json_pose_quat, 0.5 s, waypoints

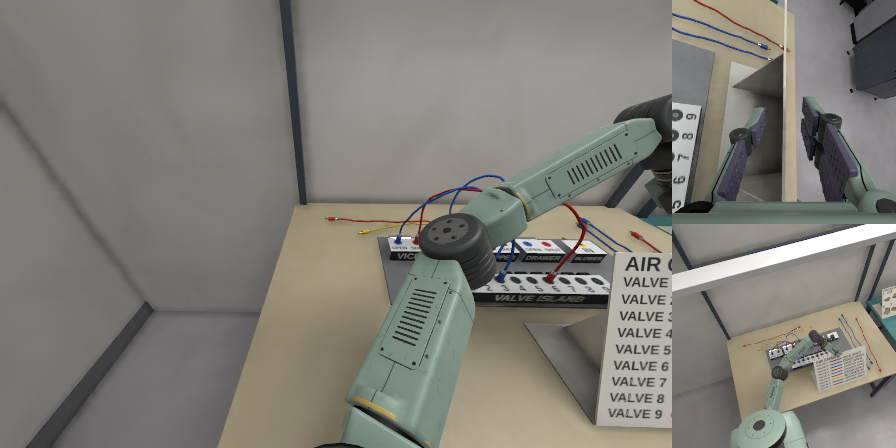R 547 -630 275, -38 -62 -68, -87 -1 50, 40. Base. Camera 244 3 516, 82 2 -57, 3 -100 0
{"arm": {"position": [0.547, -0.630, 0.275], "rotation": [0.394, 0.710, -0.581, 0.055], "gripper": 0.040}, "base": [0.000, 0.000, 0.000]}

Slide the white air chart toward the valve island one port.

{"arm": {"position": [0.535, -0.650, 0.253], "gripper": 0.030}}
